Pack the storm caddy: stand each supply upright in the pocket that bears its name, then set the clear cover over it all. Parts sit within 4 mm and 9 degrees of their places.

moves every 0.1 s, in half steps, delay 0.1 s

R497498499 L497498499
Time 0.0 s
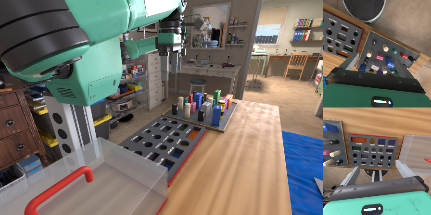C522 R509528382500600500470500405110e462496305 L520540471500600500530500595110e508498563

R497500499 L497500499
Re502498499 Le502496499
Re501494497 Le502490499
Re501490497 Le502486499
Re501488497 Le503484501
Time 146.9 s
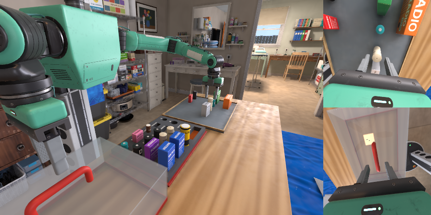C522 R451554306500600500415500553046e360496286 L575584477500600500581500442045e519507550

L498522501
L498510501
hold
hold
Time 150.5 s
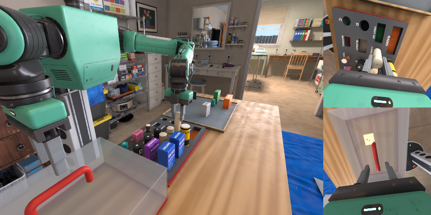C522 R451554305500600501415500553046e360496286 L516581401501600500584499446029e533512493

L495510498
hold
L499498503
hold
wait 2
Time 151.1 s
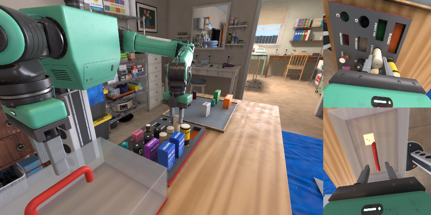C522 R451554305500600501415500553046e360496286 L515582400501600500584499446029e533513492

L500498504
hold
L500498504
hold
hold
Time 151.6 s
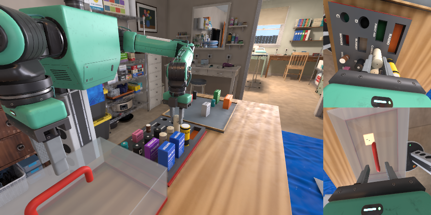C522 R451554305500600501415500553046e360496286 L515582401501600500584499446029e533513493

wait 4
L498500501498500501500
L500502500
L501506502
L499508503
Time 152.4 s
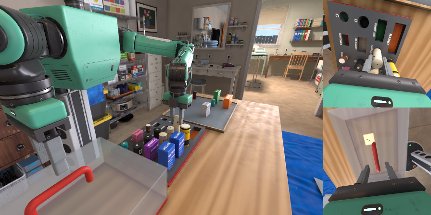C522 R451554306500600501415500553046e360496286 L516583401501600499584499446029e532514493

L499508503
L498508501
L496510502
L497510503
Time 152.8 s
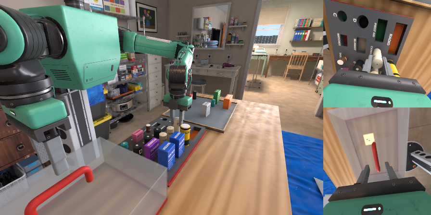C522 R451554305500600501415500553046e360496286 L516586401501600499584499446029e532515493

L499510503
L499510503
L499508503
L499508503
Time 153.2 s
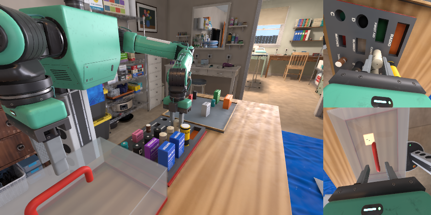C522 R451554306500600501415500553046e360496286 L516588401501600499584499446029e532517493

L499508503
hold
L499500503
hold
L499498503501500502500
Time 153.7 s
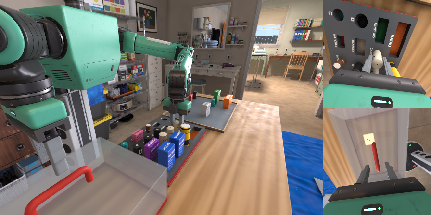C522 R451554305500600501415500553046e360496286 L516590401501600499584499446029e532518493

hold
hold
L498498501499500498510
L498498501499500498509
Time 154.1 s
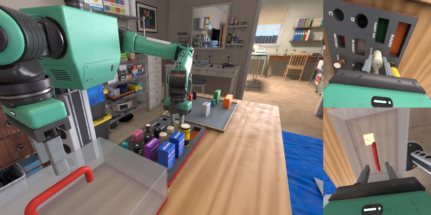C522 R451554306500600501415500553046e360496286 L516590401500600499584499446034e532518492

hold
hold
hold
hold
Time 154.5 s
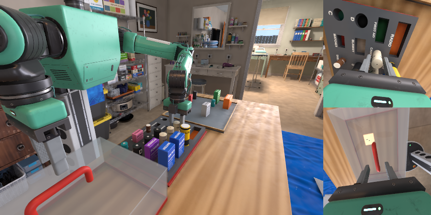C522 R451554306500600501415500553046e360496286 L516590400500600499584499446038e532518492

hold
hold
L499484503
L503470507e504478505
L520458528
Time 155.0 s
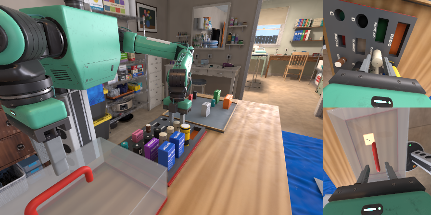C522 R451554305500600501415500553046e360496286 L516587401501600499584499446038e532515493

L537454551500502500500
L552464571
L562476582501504502510
L565484585
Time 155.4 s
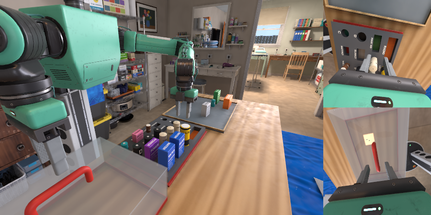C522 R451554306500600501415500553046e360496286 L527579415500600499583500444046e533510509

L566488586500504500500e490480579
L566492586
L565494585501502497500
L566496586502504499500
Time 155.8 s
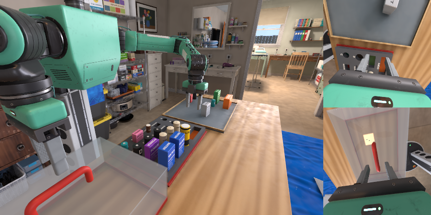C522 R451554306500600501415500553046e360496286 L542577433500600499582499443048e530507526

L566496586
L564500587500504500500e479492556
L562502584e480492549
L556506574501502497500e484496538
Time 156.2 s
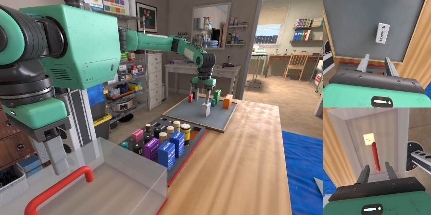C522 R451554306500600501415500553046e360496286 L557577452500600500580500440048e525505539

L542512558502502499500e490502522
L527512536
L514512520
L504508509
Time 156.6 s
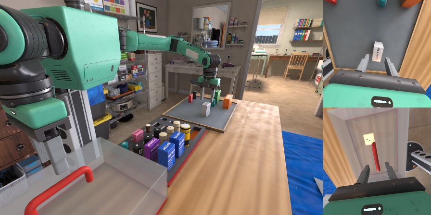C522 R451554306500600500415500553046e360497286 L564580460500600500580500439048e523505543

hold
hold
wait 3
L497498499
hold
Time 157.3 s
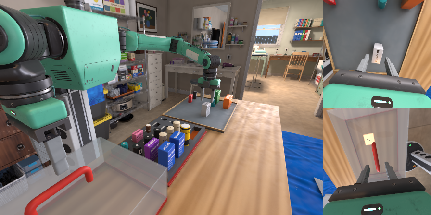C522 R451554306500600500415500553046e360497286 L565581461500600501580500440048e523506543

hold
hold
Re505488498 L497510503500502500500
L497524503
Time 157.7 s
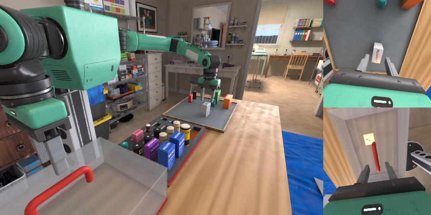C522 R451554306500600501415500553046e360496286 L564581461500600501579500439048e523506543

L498538501
L498548501
L499536503
L499522503
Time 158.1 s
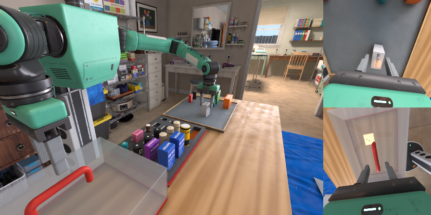C522 R451554306500600501415500553046e360495286 L564590461500600501579500439048e523510541

L498510501
hold
hold
L499498503498502501479
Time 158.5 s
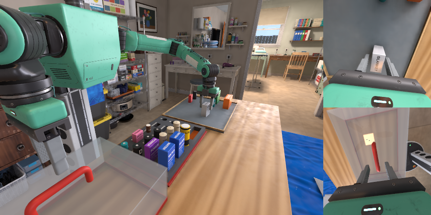C522 R451554306500600500415500553046e360495286 L564592460500600501579500439048e523510541

hold
L498498501500500500500
L498498501
hold
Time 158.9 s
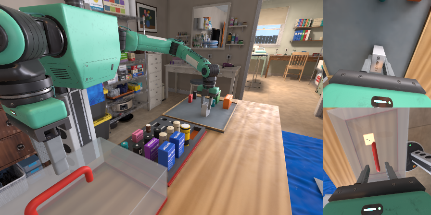C522 R451554306500600500415500553046e360495286 L564592460500600500579500438032e523510541

hold
L499488503
L496476500
L478466486
L459460468500498500500
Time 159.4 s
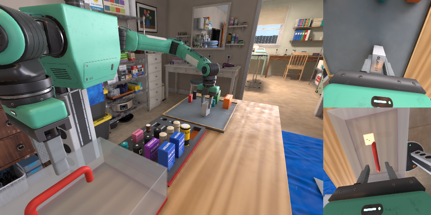C522 R451554306500600500415500553046e360495286 L563589460500600500579500438032e523509542

L440464450500496500500e512482479
L423474438500496500500
L416484431
L416488431500496500500
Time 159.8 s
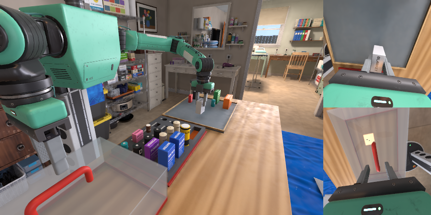C522 R451554306500600500415500553046e360495286 L549582448500600500580500440032e526507536

L414492432
L414494432498496501500
L413494430498496501500e518506434
L413496430500496500500
